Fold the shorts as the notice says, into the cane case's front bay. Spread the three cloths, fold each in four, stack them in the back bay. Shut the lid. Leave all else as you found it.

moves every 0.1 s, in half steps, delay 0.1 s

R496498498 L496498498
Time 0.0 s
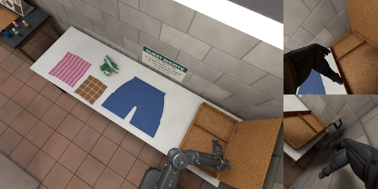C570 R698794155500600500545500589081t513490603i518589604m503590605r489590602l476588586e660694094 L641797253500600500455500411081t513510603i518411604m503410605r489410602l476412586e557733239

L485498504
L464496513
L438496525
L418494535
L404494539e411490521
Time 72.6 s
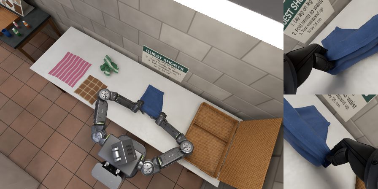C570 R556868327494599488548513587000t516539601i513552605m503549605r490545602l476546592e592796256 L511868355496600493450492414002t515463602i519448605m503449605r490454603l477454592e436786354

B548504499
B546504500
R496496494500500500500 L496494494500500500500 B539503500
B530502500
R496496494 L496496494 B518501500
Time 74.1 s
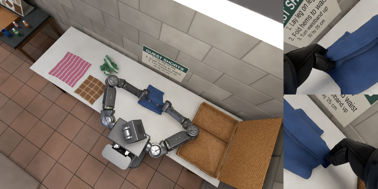C570 R569868354493599488548514586000t516539601i513552605m503549605r490545602l476546592e604795281 L524869381496600492450491414002t515463602i519448605m503449605r490454603l477454592e449786380

hold
hold
R500500500 L500500500
R503502508496500503500 L501502507496500503500
R506506519491500504500 L505506516491500504500
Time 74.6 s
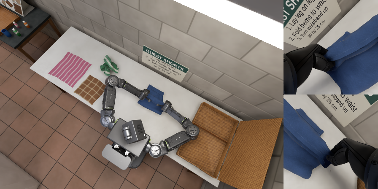C570 R569869354493599488548514586000t516539601i513552605m503549605r490545602l476546592e604795282 L524869381496600492450491414002t515463602i519448605m503449605r490454603l477454592e449786380

R511510532487502507500 L510510530485500508500
R515514541485502508500 L513514536481500511500
R517520542484502510500 L514516538481500511500
R518522540482502509500 L514518538480500513500
R517524538482502509500 L513522536480500513500
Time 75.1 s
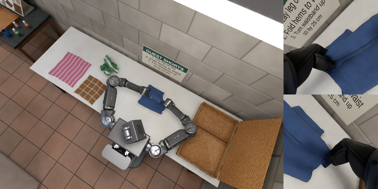C570 R572871360488597479548525584000t516539601i513552605m503549605r490545602l476546592e601797287 L526872387489598482450479416002t515463602i519448605m503449605r490454603l477454592e452788380

R515524537482502509500 L513524536480498513500
R513528536484502510500 L513526533481500511500
R514530534484502510500 L513528531482500509500
R515534532484502510500 L513532531482502509500
R514536529484502510500 L512536530482502509500
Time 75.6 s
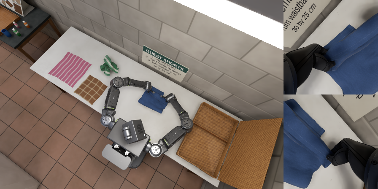C570 R575877368480592466547540579000t516539601i513552605m503549605r490545602l476546592e596802296 L529877394480592467453462420002t515463602i519448605m503450605r490454603l477454592e458794380

R513540527485502508500 L513538529482502509500
R513542524485502508500 L511540528484500510500
R508536520487502507500 L510534521487500509500
R504528513491500504500 L506526514490500506500
R502514505496500503500 L504514506
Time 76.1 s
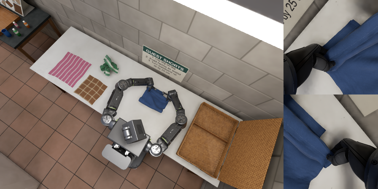C570 R578886374473585455544552573000t516539601i513552605m503548605r490545602l476546592e587811305 L532885400473585455456448427002t515463602i519448605m503450605r490454603l477454592e467805378

hold
hold
hold
hold
hold
